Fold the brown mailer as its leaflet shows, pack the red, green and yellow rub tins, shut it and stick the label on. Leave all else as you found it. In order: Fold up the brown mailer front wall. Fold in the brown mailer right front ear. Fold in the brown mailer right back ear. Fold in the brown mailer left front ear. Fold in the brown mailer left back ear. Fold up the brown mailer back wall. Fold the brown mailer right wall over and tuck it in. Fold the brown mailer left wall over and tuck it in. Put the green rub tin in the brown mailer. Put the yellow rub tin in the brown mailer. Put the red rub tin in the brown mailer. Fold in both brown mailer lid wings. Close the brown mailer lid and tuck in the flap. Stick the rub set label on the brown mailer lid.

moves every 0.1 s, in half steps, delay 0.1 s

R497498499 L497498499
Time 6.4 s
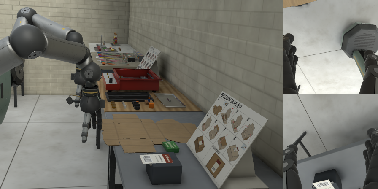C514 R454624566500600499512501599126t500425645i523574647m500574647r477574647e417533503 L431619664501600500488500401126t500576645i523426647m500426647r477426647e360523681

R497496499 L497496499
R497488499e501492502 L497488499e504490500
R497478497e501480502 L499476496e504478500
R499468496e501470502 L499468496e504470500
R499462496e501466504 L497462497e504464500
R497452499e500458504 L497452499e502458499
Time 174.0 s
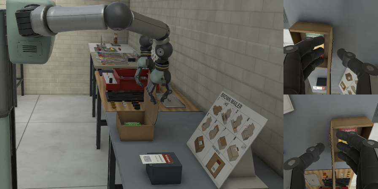C514 R523606630497598520402500483022t500479645i523519647m500519647r477520647e477515562 L510607707503598480598500517023t500521644i523480646m500480646r477480646e444516755

R495516504 L496516495t500496500i500505500m500504500r500504500
Rt500505500i500495500m500495500r500495500 L497506497t500496500i500505500m500505500r500505500
Rt500505500i500495500m500495500r500495500 Lt500495500i500506500m500505500r500506500
Rt500506500i500495500m500495500r500495500 Li500505500m500505500
Rt500505500i500495500m500495500r500495500 Lt500496500i500505500m500505500r500505500
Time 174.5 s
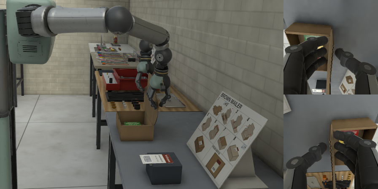C514 R522610630497598520402500483011t500484645i523513647m500513647r477514647e478516562 L510610706504598480598500517013t500517645i523486647m500486647r477486647e444518754

Rt500505500i500495500m500495500r500495500 Lt500495500i500506500m500505500r500506500
R497500499t500505500i500495500m500495500r500495500 Lt500495500i500506500m500505500r500506500
Rt500505500i500495500m500495500r500495500 Lt500495500i500505500m500505500r500506500
Rt500506498i500497499m500497499r500497499 Lt500496499i500503499m500502499r500503499
Rt500516491i500492496m500492496r500492496 Lt500485493i500508496m500507497r500507496
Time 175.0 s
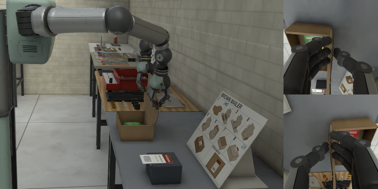C514 R522610630497598520402500483000t500490646i523507647m500507647r477508647e478516562 L510610706504598479598500517001t500512645i523493647m500493647r477494647e444518754

Rt500526484i500487493m500486493r500487493 Lt500476485i500513493m500512494r500512493
Rt500528482i500485492m500485492r500485492 Lt500473482i500515492m500513493r500514492
Ri500485492m500484492r500484492 Lt500473483i500516492m500514493r500515493
R497496499 L496496500
R495494498i500485493 L494494500i500516492
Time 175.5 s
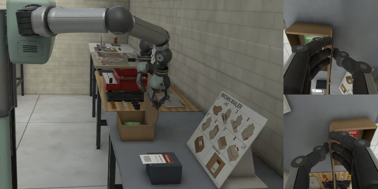C514 R522610630496598520402500483000t500492644i523506646m500506646r477507646e478516562 L510610706503598479598500517000t500509644i523494646m500494646r477495646e444518754

L494492500
L496494500
hold
hold
R493498499500522500500 L493498499500480500500
R487498499500544500500e496506484 L488498496500456500500e489506515
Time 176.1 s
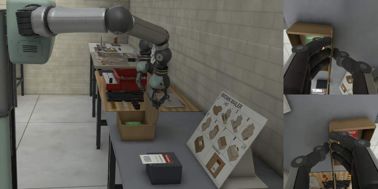C514 R522610630497598520402500483000t500492644i523506646m500506646r477507646e478516562 L510610706503598479598500517000t500509644i523495646m500494646r477495646e444517755

R480496499500556500500e494508479 L483498494500444500500e487508520
R478496500502562499500e494512479 L479496491502438499500t500474484r500516492e488512518
R477498501502564499500 L478496487502436499500e491516515
R475498503501564502500 L480498487500436500500e494512507
R477498507501566502500 L481500484500436500500e501510502
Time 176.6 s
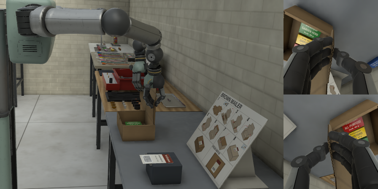C514 R518610631507598520406500533000t500492644i523505646m500506646r477508646e476518555 L506609704513598484577500563000t500509644i523496646m500494646r477493647e440520760

R476498510500566500500e503504507 L483498483500434500500e508508493
R477498513500566500500i500488494r500481491e509506522 L484496481501432502500i500514493r500519491e509502494
R478500515499568503500 L485500478501432502500e521510477
R479498517503570503500 L488498477498430501500e523508476
R481500518507568501500 L488500477495432498500
